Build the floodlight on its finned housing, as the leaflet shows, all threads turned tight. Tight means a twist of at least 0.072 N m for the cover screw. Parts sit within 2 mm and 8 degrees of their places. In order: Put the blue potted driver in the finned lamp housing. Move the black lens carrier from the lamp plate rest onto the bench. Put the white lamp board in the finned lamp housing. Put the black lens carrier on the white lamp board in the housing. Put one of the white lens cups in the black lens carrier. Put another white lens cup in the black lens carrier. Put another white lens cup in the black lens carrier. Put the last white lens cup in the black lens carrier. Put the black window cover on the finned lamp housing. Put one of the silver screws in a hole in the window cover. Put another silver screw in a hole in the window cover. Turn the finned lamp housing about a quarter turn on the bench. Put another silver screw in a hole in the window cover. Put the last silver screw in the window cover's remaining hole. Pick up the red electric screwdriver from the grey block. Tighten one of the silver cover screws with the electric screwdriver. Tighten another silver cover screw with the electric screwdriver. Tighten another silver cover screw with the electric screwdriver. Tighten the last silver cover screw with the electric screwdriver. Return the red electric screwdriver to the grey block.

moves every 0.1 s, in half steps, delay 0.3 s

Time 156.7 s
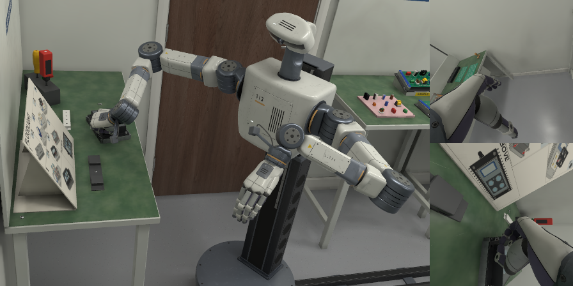C532 R432773674508581558401500513000t518537606i519552608m506544566r491540559l478540554e468710722 L556724525500600500564500577096t515512623i521394624m504394625r487393622l472396602e650701528

Rm500500505
R501500498l500500502
Rt500499500r500500502
Rm500500501l500500501
Rl500500501
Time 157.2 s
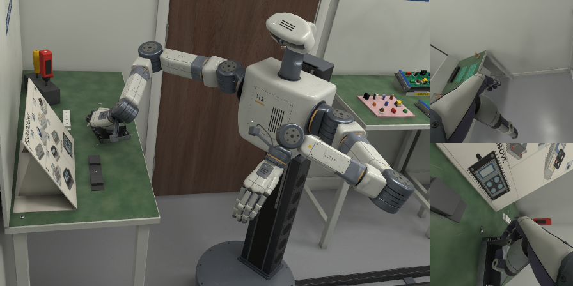C532 R432772674508581558401500513014t517526606i517568608m506544572r491540563l479538557e468710722 L556724525500600500564500577096t515512623i521394624m504394625r487393622l472396602e650701528

R499496506497504501500t500503500i500499500r499500501l500500502
R495484526490518502500t500503499i500497499m500500499r499500500l500501500
R489474552480534504500t500503500i500498500m499500500r500500501l500501501
R485476577474548508500t500501499i500497499m500500499r500501500l500501500
R484484596471554511500t500501500i500499500m500500501l500500501
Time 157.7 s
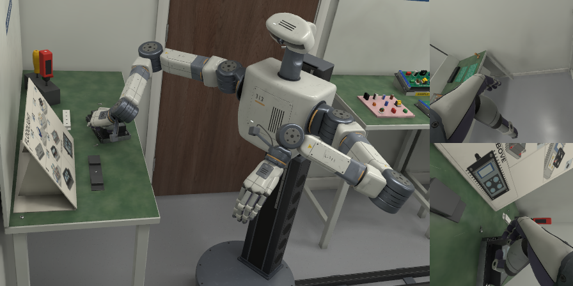C532 R432771675509581557401500515014t517527606i517568608m506543574r490540566l479539559e468710722 L556724525500600500564500577096t515512623i521394624m504394625r487393622l472396602e650701528

R484492603471556515500i500497499m501500500r500500499l500500499
R486498603472558518500t500499500i500499500m500500501r500499500l501500500
R487502600473556521500t500502499i500497499m500500499r500500499l501500499
R487506600477556522500t501500500i500500501m499500501r500500501l500500501
R489508601480556524500t500502500i500498500m500500499r500500499l500500499
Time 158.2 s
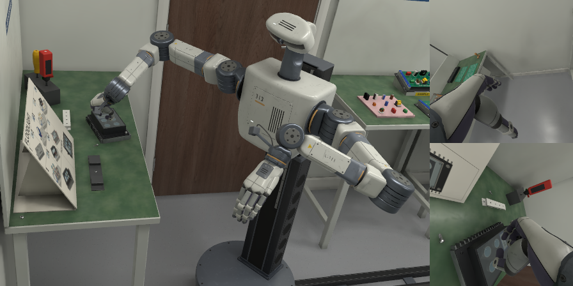C532 R428767695520593530417500555010t517529606i518564607m507543574r490540565l478539559e477702736 L556724525500600500564500577096t515512623i521394624m504394625r487393622l472396602e650701528

R489510601481558527500t500500501i500501501
R490512599484558530500m500500501r500500501l500500501
R489514596488558532500i500501500r500500501e538492528
R491518592490556531500l500500501
R491524592494556532500
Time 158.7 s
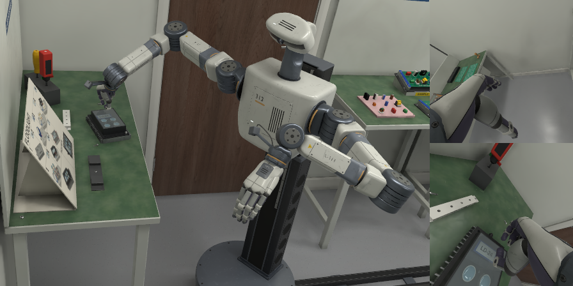C532 R425769719507600504453500589008t517530606i518563608m506543573r490540565l479539558e490695748 L556724525500600500564500577096t515512623i521394624m504394625r487393622l472396602e650701528

R491530591498556532500
R494534581501554531500
R494534561502544525500
R497530536502530519500
R498518514502516510500
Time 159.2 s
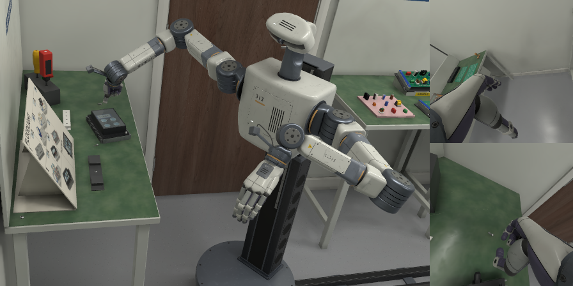C532 R422775742480598500501500600009t517530606i518564608m506543575r490540566l478539560e496693753 L556724525500600500564500577096t515512623i521394624m504394625r487393622l472396602e650701528

hold
R500500500
hold
hold
R491508500500498500500
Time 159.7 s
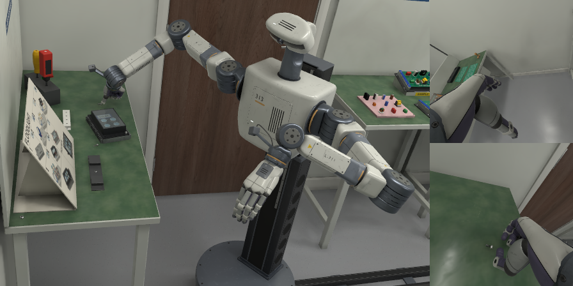C532 R421780749470595506520500598009t517530606i518564608m506543575r490540566l478539560e495695752 L556724525500600500564500577096t515512623i521394624m504394625r487393622l472396602e650701528

R480520500500494500500
R480526500
R485524500
R493518501
R496514500
hold
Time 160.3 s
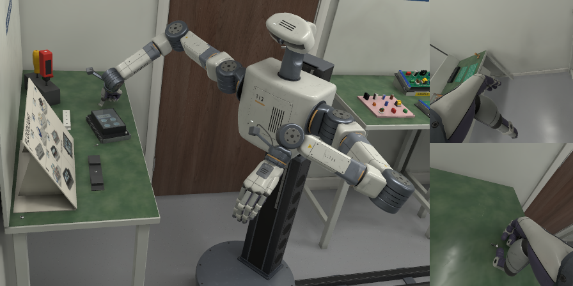C532 R418784749470595506517500599009t517530606i518564608m506543575r490540566l478539560e492696751 L556724525500600500564500577096t515512623i521394624m504394625r487393622l472396602e650701528

hold
Rt500502500i500498500
Rt500505500i500495500
hold
Ri500495500
Ri500495500
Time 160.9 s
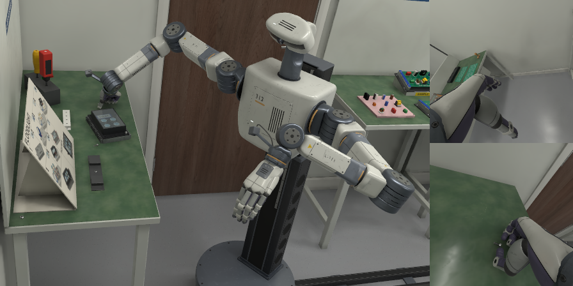C532 R417786749470595506517500599008t517530606i518564608m506543575r490540566l478539560e490696749 L556724525500600500564500577096t515512623i521394624m504394625r487393622l472396602e650701528

Rt500501500i500495500
Rt500502500i501495500
Rt500503500i501495499
Rt500499499i500499499
R500502500t500501498i500498498m500500498r500500499l501500499
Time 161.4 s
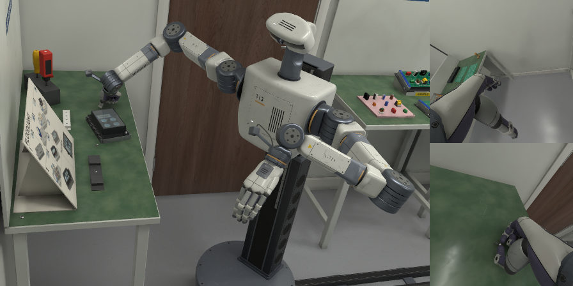C532 R417786749470595506517500599000t517535606i518556608m506543575r490540566l478539560e490696749 L556724525500600500564500577096t515512623i521394624m504394625r487393622l472396602e650701528

Rt501503498i501497498m500500497r500500497l501500497
Rm500500497
Rt501504499m500500497r500500497l500500497
R500496500i500496499m500500497r500500497
R500490500m500500497l500500498
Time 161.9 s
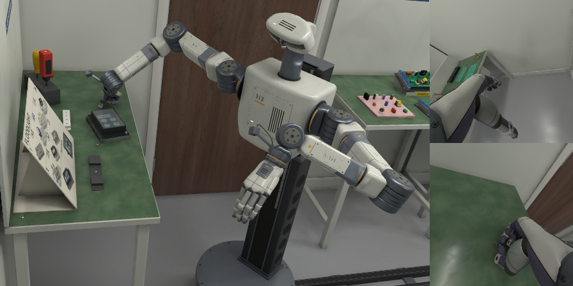C532 R417786749470595506517500599000t517535606i519554607m506543573r490540565l479539558e490696749 L556724525500600500564500577096t515512623i521394624m504394625r487393622l472396602e650701528

R500482500i500496498m500500497r500500497l501501498
R500478500
R500474500t501504498m500500497r500501498l500501498
R500474500
R500480500t500504498m500501498
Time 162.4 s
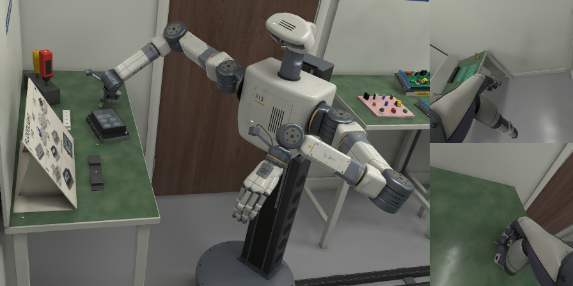C532 R417784749470595506517500599000t518535606i519554608m506543568r490540560l479540555e491696750 L556724525500600500564500577096t515512623i521394624m504394625r487393622l472396602e650701528

R500490500t500503499i501498499m500501500r499502499
Rm500501501r500501500l500500501
Rm500500502r500501501
Ri500497498r500500502
R499496497499494497500m500500502l501499501
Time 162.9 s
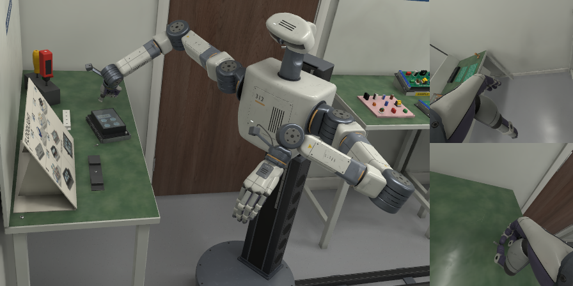C532 R417779749470595506517500599000t518535606i519554608m506544565r490541558l479541553e493695751 L556724525500600500564500577096t515512623i521394624m504394625r487393622l472396602e650701528

R501484487499480488500
R504470473499466478500e518498513
R508466458501454470500e512494508
R511468443502446466500e505492502
R511474437505442465500e495494496
